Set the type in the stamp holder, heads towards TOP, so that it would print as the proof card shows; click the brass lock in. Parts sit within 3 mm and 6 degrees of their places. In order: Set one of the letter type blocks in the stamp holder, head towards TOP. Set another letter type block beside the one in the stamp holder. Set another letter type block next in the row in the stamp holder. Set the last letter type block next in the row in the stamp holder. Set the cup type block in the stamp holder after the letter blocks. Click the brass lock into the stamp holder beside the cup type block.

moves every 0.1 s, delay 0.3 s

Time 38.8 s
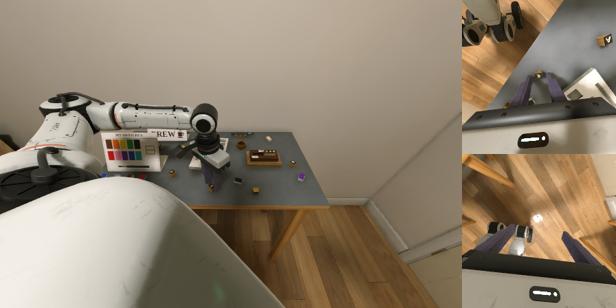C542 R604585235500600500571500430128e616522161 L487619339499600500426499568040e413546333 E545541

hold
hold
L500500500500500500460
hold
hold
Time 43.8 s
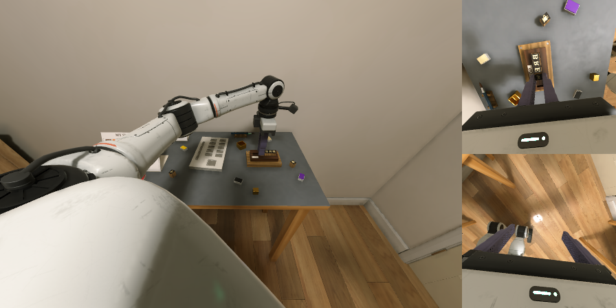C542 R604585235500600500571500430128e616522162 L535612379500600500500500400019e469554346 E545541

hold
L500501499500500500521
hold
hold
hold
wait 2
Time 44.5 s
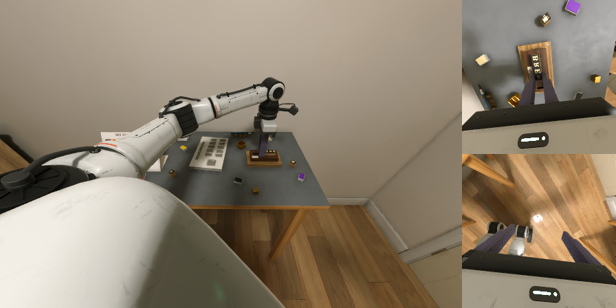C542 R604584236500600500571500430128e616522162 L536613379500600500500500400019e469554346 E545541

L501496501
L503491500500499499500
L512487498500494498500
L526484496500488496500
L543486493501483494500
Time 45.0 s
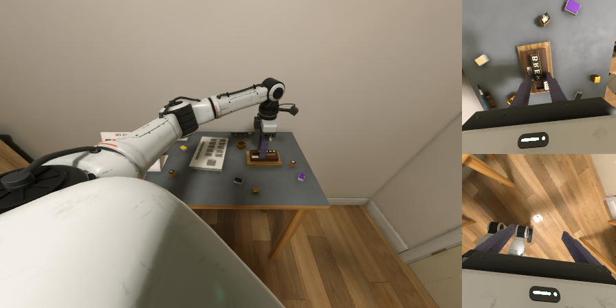C542 R604584235500600500571500430128e616522162 L536613379500600500500500400040e469554346 E545541

L557492490502477493500
L560500490502476493500
L554508491502478493500
L539513494502483494500
L521514497502490496500
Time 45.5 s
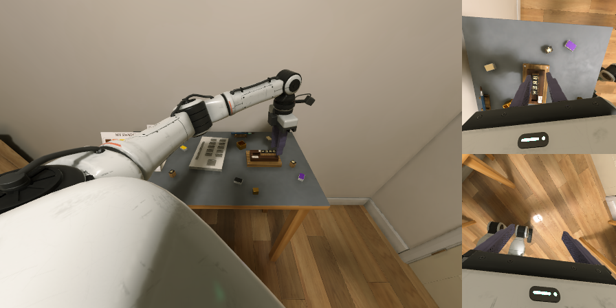C542 R604584235500600500571500430128e616522162 L554606376508600502527500404040e482552343 E545541

L508510500
L502504500501499499500
hold
hold
hold
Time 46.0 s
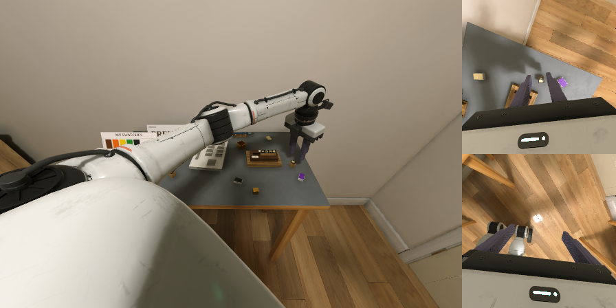C542 R604584235500600500571500430128e616522162 L572612373515598508551500414040e493555338 E545541

hold
L499503499500501500500
L498508497
L497513496500501500500
L497516496500501500500e495505502
L499514498
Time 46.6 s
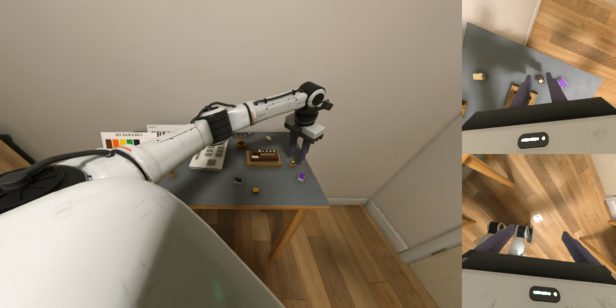C542 R604584236500600500571500430128e616522162 L572612373515598509551500414040e493555338 E545541

L500509499
L500505499
hold
hold
hold
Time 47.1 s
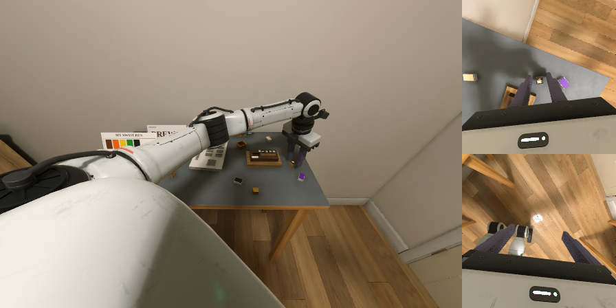C542 R604585235500600500571500430128e616522162 L571619371515598509550500413040e491558338 E545541

L500500500500501500460
hold
hold
hold
hold
hold
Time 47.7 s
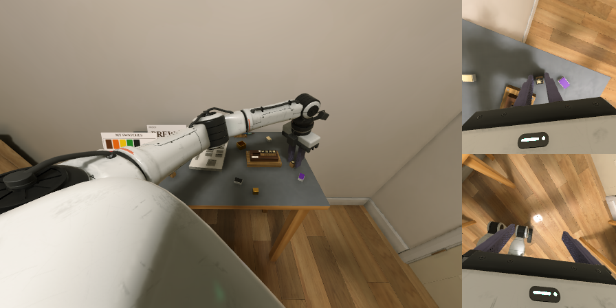C542 R604585235500600500571500430128e616522162 L571620371515598509549500413020e491558338 E545541

L500497500500499500500
L500493501
L498487501500494500500
L494481502500485500500
L489477504500475500500
L484476505499464500500
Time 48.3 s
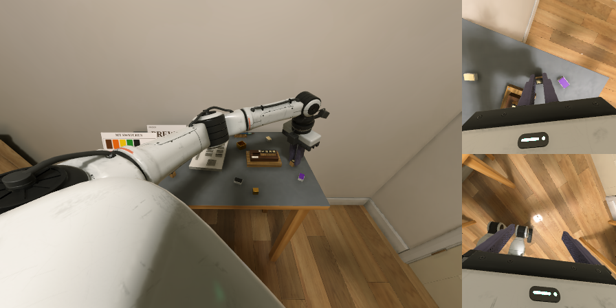C542 R604585235500600500571500430128e616522162 L571618371515598509551500414019e491558339 E545541

L481476505499457500500
L479478505500454501500
L477482505500452501500e499491502
L475487506499452500500
L472492506499453500500
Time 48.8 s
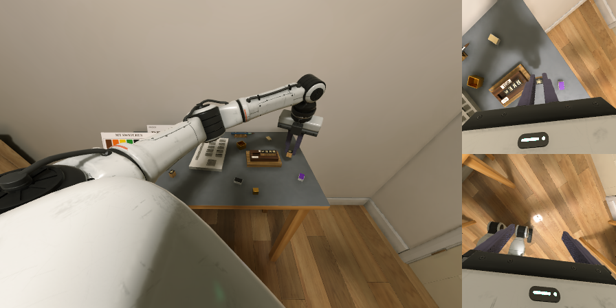C542 R604585236500600500571500430128e616522162 L562604374506598517595500468019e488554341 E545541

L470498506500453500500
L469500506500452500500e490500504
L469500506500452500500e487492506
L469501505500453501500e485485507
L470502504499453500500e484490506
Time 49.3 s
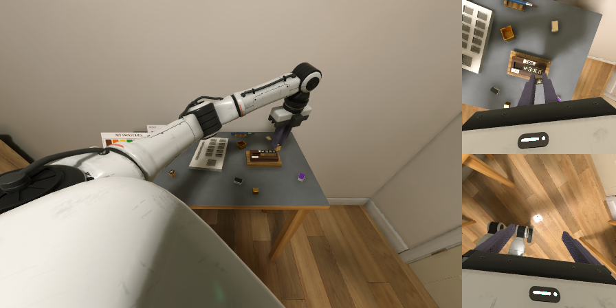C542 R604585236500600500571500430128e616522162 L548600376492599515588499547019e485553342 E545541

L475505504500456500500e487499503
L481511503500463500500
L488514501500473500500
L495515501500484500500
L500513500500493500500
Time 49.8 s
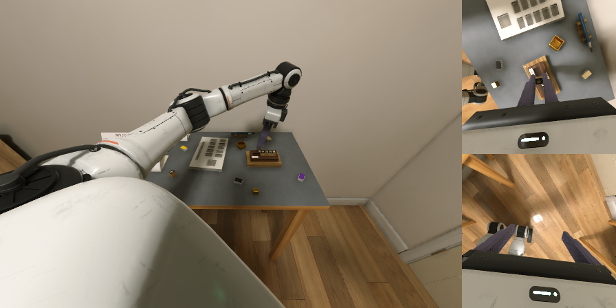C542 R604585235500600500571500430128e616522161 L533602379483598504521500598019e478549345 E545541

L502510500
L501505500
L500502500
hold
hold
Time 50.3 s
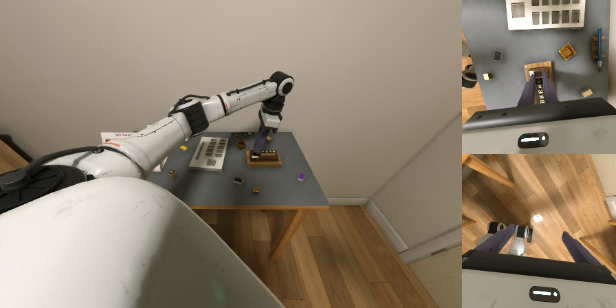C542 R604585235500600500571500430128e616522161 L531608379483598500499500600019e476553345 E545541

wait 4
L501501500
L501502499
L501504499
L501505500
L501505500
L501505500
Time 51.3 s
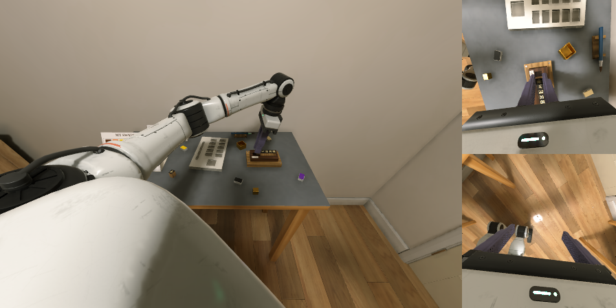C542 R604585236500600500571500430128e616522162 L531609379483598500500500600019e477553344 E545541

L501505500
L502505500
L502503500
hold
hold
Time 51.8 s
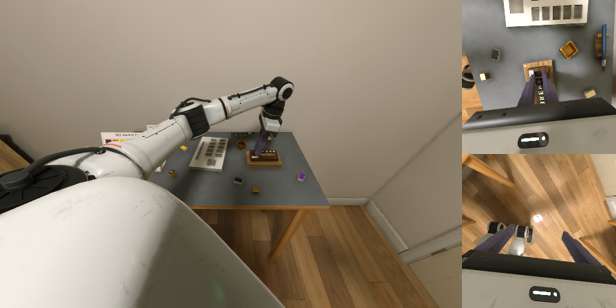C542 R604585235500600500571500430128e616522162 L531612379483598500500500600019e477555344 E545541

L500500500500500500521
hold
hold
hold
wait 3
L500496499500501500500
